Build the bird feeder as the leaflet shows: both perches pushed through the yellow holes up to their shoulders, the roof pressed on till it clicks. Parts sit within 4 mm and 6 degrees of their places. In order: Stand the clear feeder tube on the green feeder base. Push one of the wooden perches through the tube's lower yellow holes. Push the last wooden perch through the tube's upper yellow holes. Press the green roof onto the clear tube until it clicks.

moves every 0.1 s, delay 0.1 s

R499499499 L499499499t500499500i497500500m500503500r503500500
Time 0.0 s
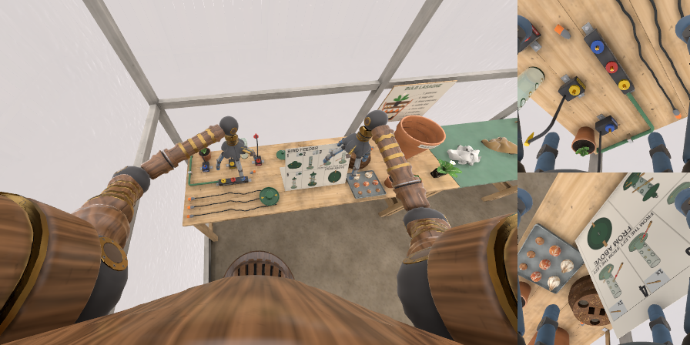C559 R624695386499600501497499600195t500390679i609500679m500609679r391500679e635639281 L474704390501600501530501405195t500610679i610500679m500390679r390500679e394632321

Lt500493501i490500502m500510502r510500502
Lt500471508i479500506m500521506r521500506
Lt500470507i479500505m500521505r521500505
Lt500474505i479500504m500519504r521500504
Lt500487501i478500503m500512501r522500503
Lt500491499i478500501m500509500r522500501
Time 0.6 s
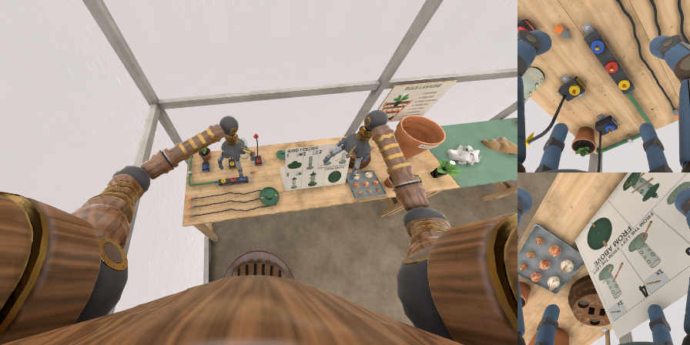C559 R624695386498600501497499600195t500390679i609500679m500609679r391500679e635639281 L474704390501600501530501405147t500579686i587500684m500413684r413500684e394632321

Lt500492498i482500500m500507499r518500500
Lt500491498i488500499m500507499r512500499
Lt500488497i491500498m500507499r509500498
Lt500486496i492500498m500506499r508500498
Lt500488495i493500497m500506498r507500497
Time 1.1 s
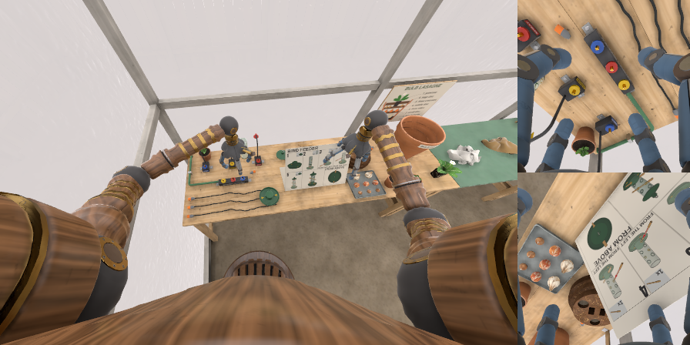C559 R624695386498600501497499600195t500390679i609500679m500609679r391500679e635639281 L474704390501600501530501405120t500565684i563500685m500425683r437500685e394632321

Li494500497m500506498r506500497
Lt500497498i494500497m500506498r506500497
Li494500497m500506497r506500497
Lm500505498
L498499498
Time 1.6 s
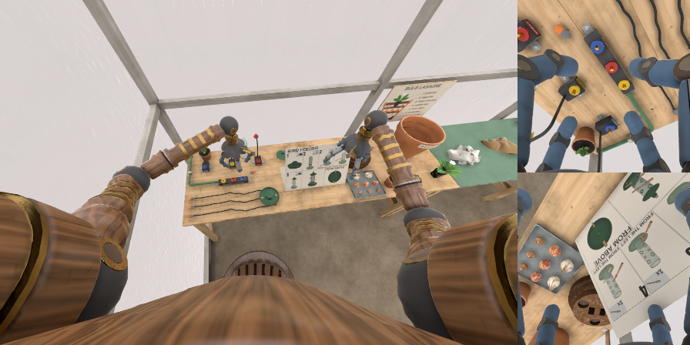C559 R624695386498600501497499600195t500390679i609500679m500609679r391500679e635639281 L474704390501600501530501405098t500552679i552500680m500434681r448500680e394632321

hold
L499499498
hold
hold
L499498510499505498500
L500497523499511496500
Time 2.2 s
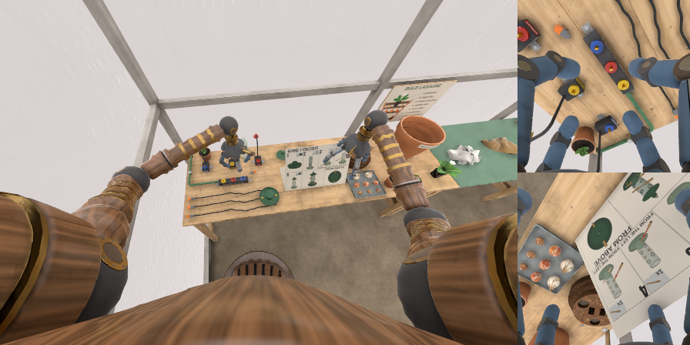C559 R624695386498600501497499600195t500390679i609500679m500609679r391500679e635639281 L474704390501600501530501405096t500552679i550500679m500437679r450500679e394632321

L500497534500518496500
R499499499 L500497539502523496500e512479524
L500496538506526496500e509480520
L499495536509527497500e506484515
L498496535512526497500e504488511
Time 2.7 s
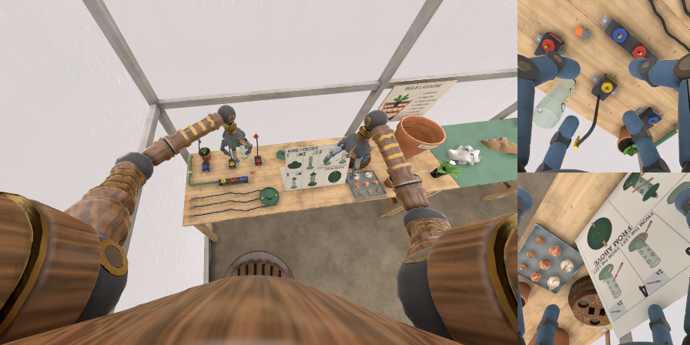C559 R624695385498600501497499600195t500390679i609500679m500609679r391500679e635639281 L475703408508600501494501400096t500552679i550500679m500437679r450500679e398624330

L498497536514526497500e503491508
L498497539516524498500e503493506
L499498543519522499500e505496505
L501501545521518500500e508499504
L502506542520512501500e512503504
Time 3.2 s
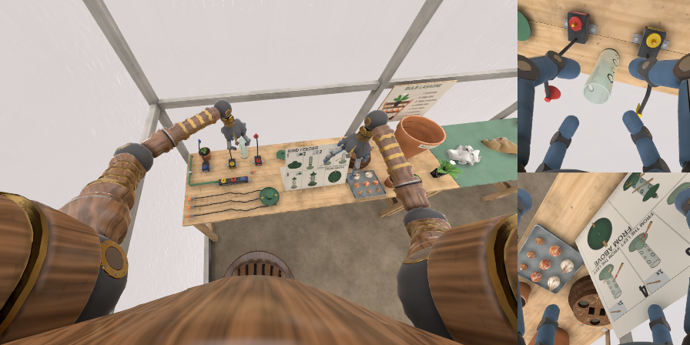C559 R624695385498600501497499600195t500390679i609500679m500609679r391500679e635639281 L476702431517596520450526418096t500552679i550500679m500437679r450500679e400618334

L502515526513506501500e514507502
L501520510506502501500e513509501
L500513501e509507500
L499504498e505503500
hold
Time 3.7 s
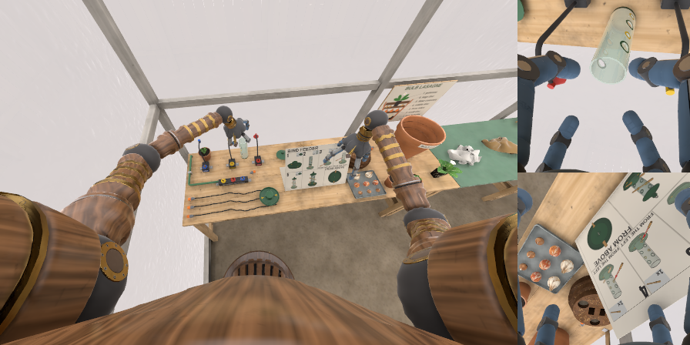C559 R624695385498600501497499600195t500390679i609500679m500609679r391500679e635639281 L477709444519591536440540431096t500552679i550500679m500437679r450500679e405621335

L499500498
L499502499
L500511500
L501520501501499499500
L502525502
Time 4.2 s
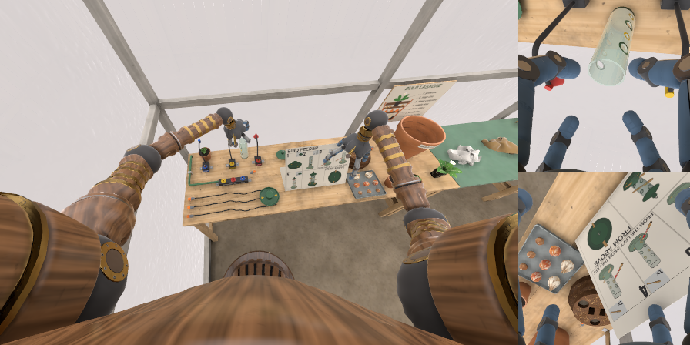C559 R624695385498600501497499600195t500390679i609500679m500609679r391500679e635639281 L478711445519591536440540431096t500552679i550500679m500437679r450500679e406622335

L501526502
L501525502
L501522502e521503505
L500519500
L499515500
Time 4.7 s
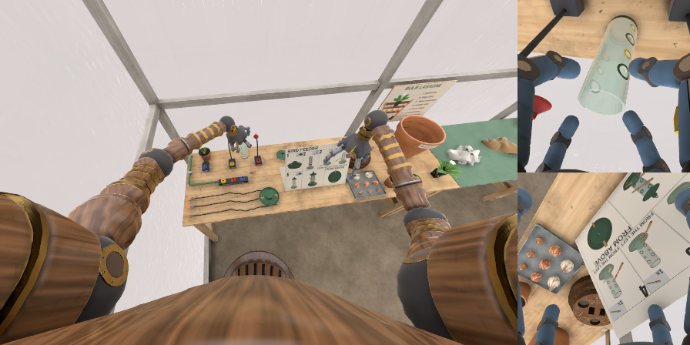C559 R624695385498600501497499600195t500390679i609500679m500609679r391500679e635639281 L479726447520591537441541430096t500552679i550500679m500437679r450500679e415626335

L499508499
hold
hold
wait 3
Lt500488500i491500502m500513501r509500502
hold
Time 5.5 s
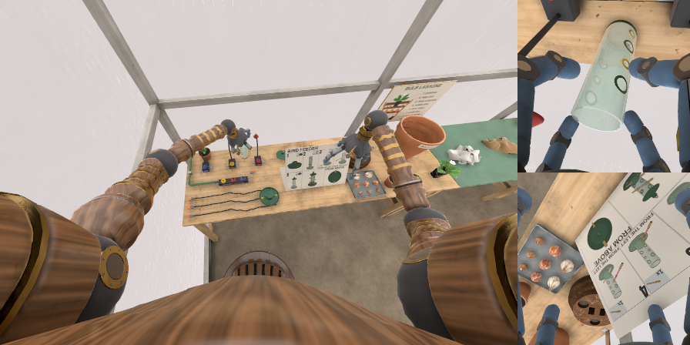C559 R624695385498600501497499600195t500390679i609500679m500609679r391500679e635639281 L479730447519591537441541431096t500552679i550500679m500437679r450500679e418628335

Li491500502m500513500r509500502
Lt500496500i491500502m500514499r509500502
Li491500501m500512499r509500501
Li490500500r510500500
Li487500498r513500498
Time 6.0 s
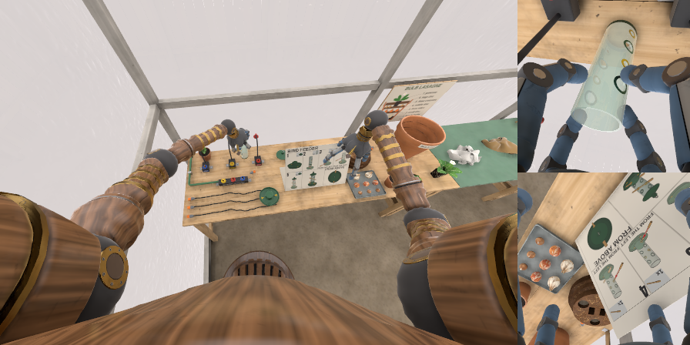C559 R624695385498600501497499600195t500390679i609500679m500609679r391500679e635639281 L479730447519591537441541431064t500540679i538500682m500456679r462500682e417628335

Li486500497m500505499r514500497
Li485500496m500507498r515499496
Lm500509497
Lm500510496
Lm500511495
L499498498m500511495
L498489497
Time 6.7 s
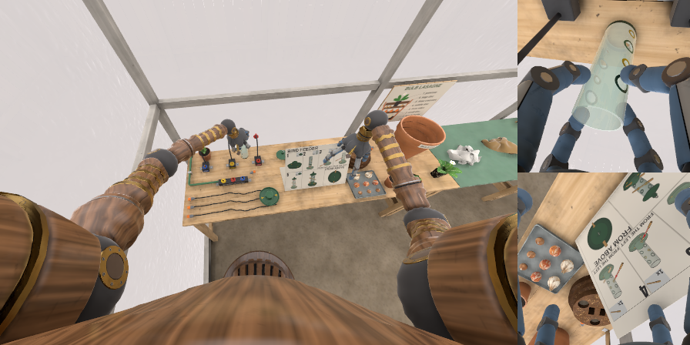C559 R624695385498600501497499600195t500390679i609500679m500609679r391500679e635639281 L479730447519591537441541431061t500540679i536501684m500460679r464501684e417627335

L498477496
L497464495m500497502e482489502
L497456493500501499500m500495503e479485502
L499455491497505497500m499494504e483483504
L504459490493510494500
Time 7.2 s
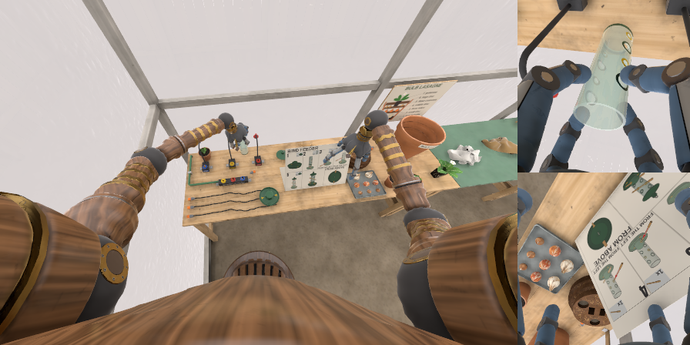C559 R624695385498600501497499600195t500390679i609500679m500609679r391500679e635639281 L478715445520591537441541431061t500540679i536501684m500459679r464501684e408624334

L512475486490517491500i485500495m499500500r514500495
L521491480490522489500m500503498
L529501469492524489500
L533505458495525490500
L535506449498522493500e502515491
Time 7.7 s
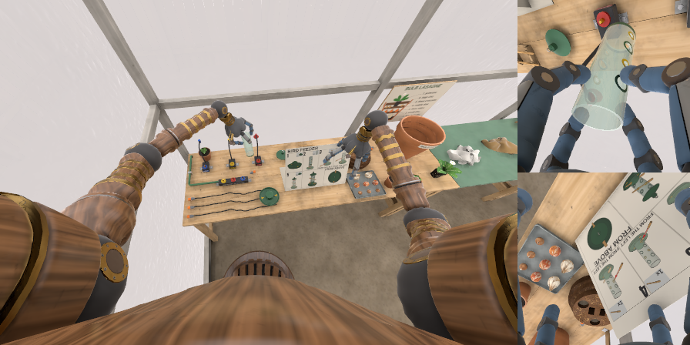C559 R624695385498600501497499600195t500390679i609500679m500609679r391500679e635639281 L488705434542590513427542446062t500540679i536501684m499458680r464500684e406621335

L534506445501517496500e495516487
L531505443503512498500e491518483
L530505441504509499500e490518480
L528504440505507501500e489517480
L526504439506505503500e491516481
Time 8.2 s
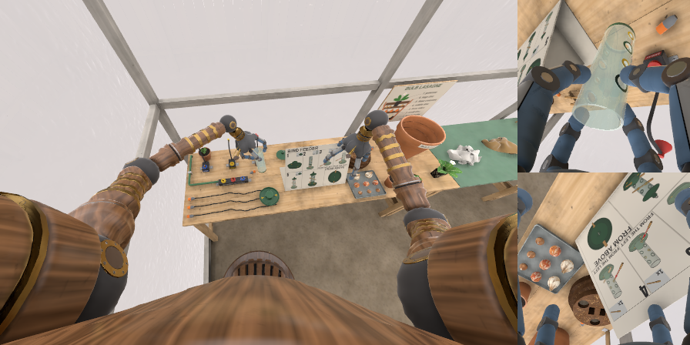C559 R624695385498600501497499600195t500390679i609500679m500609679r391500679e635639281 L506708404549587502417548471062t500540679i536501684m500458680r464500684e401631326

L524502440506502504500e493514482
L522500441506501505500e496513484
L519500444507500506500e500513486
L516500450506499506500e503513488
L511504464504499504500e505510492
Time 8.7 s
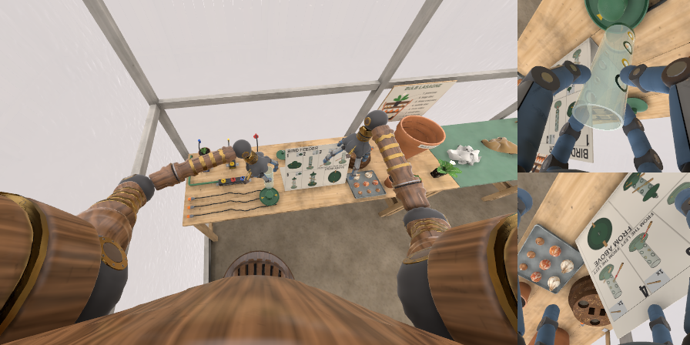C559 R624695386498600501497499600195t500390679i609500679m500609679r391500679e635639281 L518710373542590513412544481062t500540679i536501684m500458680r464500684e396639315

L505509480502500502500
L501507491
hold
hold
hold
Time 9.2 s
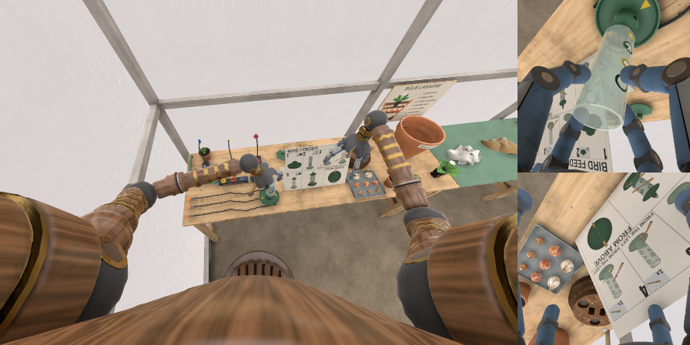C559 R624695386498600501497499600195t500390679i609500679m500609679r391500679e635639282 L521713362538591517411541482062t500540679i536501684m500458680r464500684e397643312

L499505498499499502500
L498512498498497504500
L498517499
L498519500500499501500
L498518499
